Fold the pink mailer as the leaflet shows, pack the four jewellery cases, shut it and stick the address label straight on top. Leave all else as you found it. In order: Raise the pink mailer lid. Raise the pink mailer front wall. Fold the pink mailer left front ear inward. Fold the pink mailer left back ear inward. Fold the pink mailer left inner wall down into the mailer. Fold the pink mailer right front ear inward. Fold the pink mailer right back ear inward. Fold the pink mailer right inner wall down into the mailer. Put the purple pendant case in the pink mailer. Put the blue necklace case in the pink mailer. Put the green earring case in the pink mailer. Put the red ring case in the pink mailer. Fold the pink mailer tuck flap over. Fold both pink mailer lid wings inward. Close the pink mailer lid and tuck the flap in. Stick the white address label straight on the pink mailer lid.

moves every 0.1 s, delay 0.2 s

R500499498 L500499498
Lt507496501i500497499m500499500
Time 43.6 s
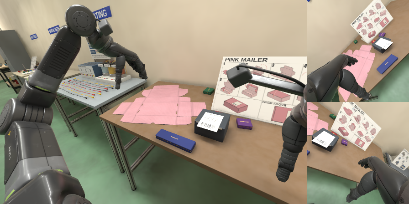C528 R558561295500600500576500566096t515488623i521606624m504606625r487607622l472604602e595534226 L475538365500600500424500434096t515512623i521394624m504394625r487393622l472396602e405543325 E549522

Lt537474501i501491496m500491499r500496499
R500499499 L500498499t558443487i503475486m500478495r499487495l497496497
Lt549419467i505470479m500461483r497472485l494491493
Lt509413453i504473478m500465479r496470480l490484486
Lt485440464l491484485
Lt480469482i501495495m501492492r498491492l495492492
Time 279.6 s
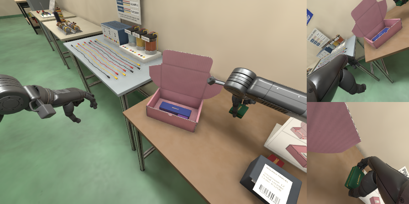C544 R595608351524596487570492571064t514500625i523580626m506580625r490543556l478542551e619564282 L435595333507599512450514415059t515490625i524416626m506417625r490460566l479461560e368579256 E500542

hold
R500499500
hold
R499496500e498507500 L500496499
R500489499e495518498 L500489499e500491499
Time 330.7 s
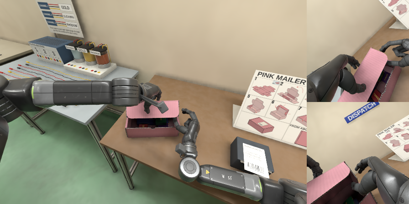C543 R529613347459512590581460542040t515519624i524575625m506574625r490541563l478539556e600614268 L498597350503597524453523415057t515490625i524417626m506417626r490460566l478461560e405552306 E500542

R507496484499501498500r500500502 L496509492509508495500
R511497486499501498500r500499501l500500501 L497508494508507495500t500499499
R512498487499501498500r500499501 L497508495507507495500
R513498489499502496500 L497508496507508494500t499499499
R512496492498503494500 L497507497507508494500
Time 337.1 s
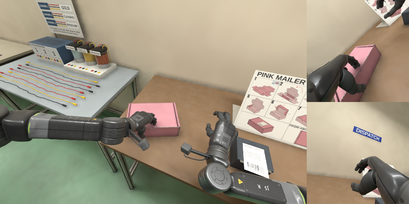C543 R559604333516549586551421535038t515520624i524573626m506573625r490540566l479539559e614605261 L493625338515596522445527421058t515489624i524417626m507416625r490459566l478461559e395568299 E500542

Rm500495500
Rt500504500m500495500
Rm500499500
Rt501514497i499493498m500493498r500500499l500501499
Rt500502500i500500499m500499500r500500501l500500501
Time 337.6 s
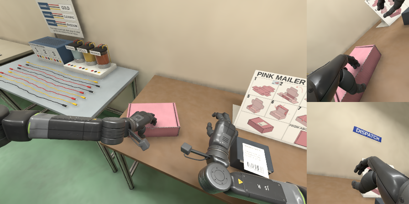C543 R559604333516549586551421535024t515526624i524565626m506566625r490540566l479539559e613605261 L493625338515596522445527421057t515489624i524417626m506417625r490459566l478461559e395568299 E500542

R497498503500499499500i500502500m500501500 L499500500
R491496511500495495500r500500501 L499491500
R485493518500490490500 L498481500m500503500
R482492522500488488500 L496472501499500500500m500501500
R481490522500488488500 L490473501498500501500m500498500
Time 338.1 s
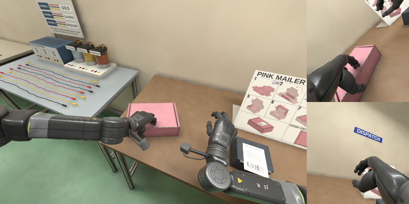C543 R557604335515548586548420536020t515529624i524564625m506565625r490540567l478539560e613605262 L493624338515597521445526421057t515489624i524417626m506418626r490459566l478461559e395567299 E500542

R481490521500488488500 L478479502495499503500e486473491
R483491519500489489500 L472487503494498504500e483475488
R490495511 L479493502
R496498504500497498500 L492498500498500501500
hold
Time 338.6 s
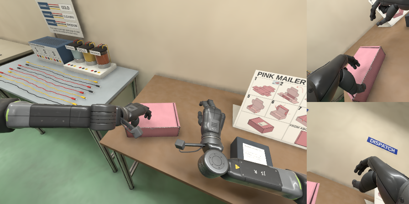C543 R548600345508546588523413543021t515529624i524565625m506565625r490540567l478539560e614601267 L485614339511598516445520419057t515489624i524417626m506417626r490459566l478461559e390557296 E500542

L501499500
hold
hold
B499501496
B497504486
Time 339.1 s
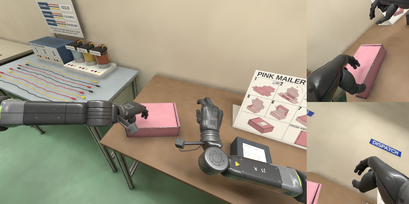C543 R547600347506546588520413544021t515529624i524565625m506565625r490540567l478539560e614600267 L484614339510598515445518419057t515489624i524417626m506417626r490459566l478461559e389555295 E500542

B494507472
B492510459
B490513448
B488516439
B486517432
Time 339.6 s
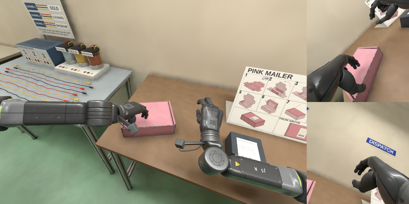C543 R547600346506546588521413544021t515529624i524565625m506565625r490540567l478539560e614600267 L484614339510598515445518419057t515489624i524417626m506417626r490459566l478461559e388555295 E500542

B485519426
B485520423
B485520424
B486519426
B487517432
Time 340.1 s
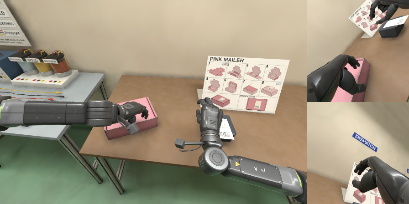C543 R547600347506546589521413544021t515529624i524565625m506565625r490540567l478539560e614600268 L484614339510598515445518419057t515489624i524417626m506417626r490459566l478461559e388555295 E500542

B488515439
B489513447
B492510459
B494507471
B497504484
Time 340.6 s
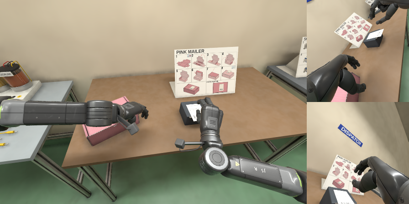C543 R548599347506546589520413544021t515529624i524565625m506565625r490540567l478539560e615600268 L484614339510598515445518419057t515489624i524417626m506417626r490459566l478461559e389555295 E500542

hold
hold
hold
hold
hold
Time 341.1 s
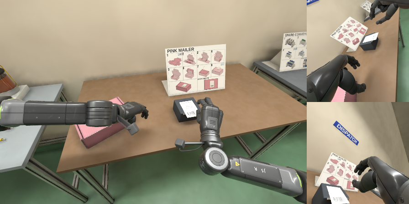C543 R548599347506546589520413544021t515529624i524565625m506565625r490540567l478539560e615600268 L484614339510598515445518419057t515489624i524417626m506417626r490459566l478461559e389555295 E500542

R503515499500493497500 L478497499497498502500
R507532499500487494500 L458494500495497503500
R510543499500483493500 L445492500493496504500
R509542498500482493500 L445493499493496504500e472486466
R509542499500482493500 L444493500493496504500e476488466
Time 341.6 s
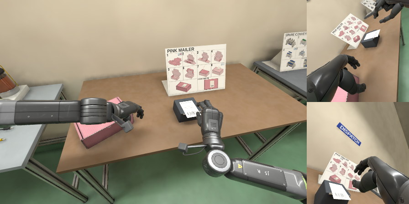C543 R549605347501546589513412545021t515529624i524565625m506565625r490540567l478539560e618597263 L476613339508599512446514417057t515489624i524417626m506417626r490459566l478461559e384554290 E500542

R508538500500484493500 L446493501493496504500e477491466
R506526500500490495500 L445494501493496505500
R502512499500495498500 L445494501493496505500
L445494500493496505500
L445493500493496504500
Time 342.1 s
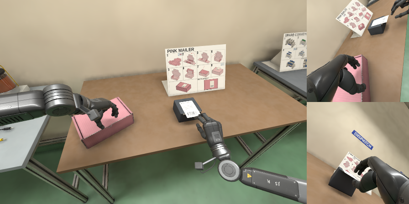C543 R552625347483546587491411546021t515529624i524565625m506565625r490540567l478539560e624592257 L449610339501600500452501412057t515489624i524417626m506417626r490459566l478461559e372549274 E500542

L445493501493496504500
L446494501492496505500
L448494501493496505500
L452494501494496504500
R501499500 L467496500496497503500
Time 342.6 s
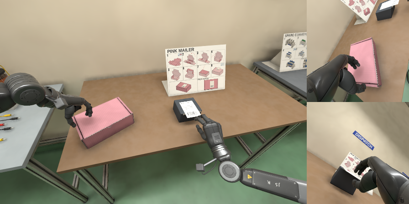C543 R552625347482546587490411545021t515529624i524565625m506565625r490540567l478539560e624592257 L421607339494599488458487410057t515489624i524417626m506417626r490459566l478461559e366550261 E500542

L484497500
L497498500499500501500
hold
hold
hold
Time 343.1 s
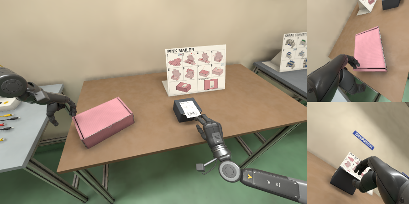C543 R552625347482546587491411545021t515529624i524565625m506565625r490540567l478539560e624592257 L407606339491598482462480410057t515489624i524417626m506417626r490459566l478461559e365551258 E500542

hold
hold
L501500500
R501500501 L502500500
Le501496500
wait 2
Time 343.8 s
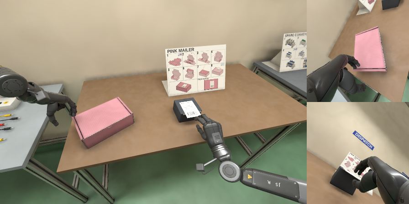C543 R552625347482546587491411545021t515529624i524565625m506565625r490540567l478539560e624592257 L407606339491598481462479410057t515489624i524417626m506417626r490459566l478461559e365551258 E500542

L501499500
hold
R499500507
R497502519e494503512
R495502526
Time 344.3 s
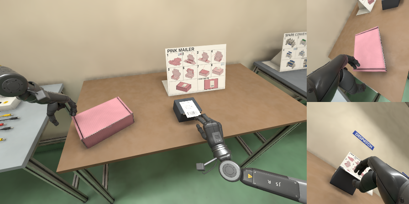C543 R552625347482546587490411545021t515529624i524565625m506565625r490540567l478539560e624592257 L407605339490598481462479410057t515489624i524417626m506417626r490459566l478461559e365549258 E500542

R495501525
R496501519
R497500515
R498499510
hold
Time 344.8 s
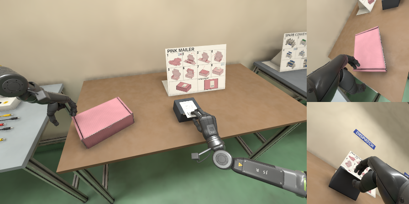C543 R550626357482547587491411546021t515529624i524565625m506565625r490540567l478539560e621595262 L407606339491598481462479410057t515489624i524417626m506417626r490459566l478461559e365549258 E500542

R501499501
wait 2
Rt500505500i500496500m500496500
hold
Ri500495500m500496500
Rt500504500i500495500m500496500
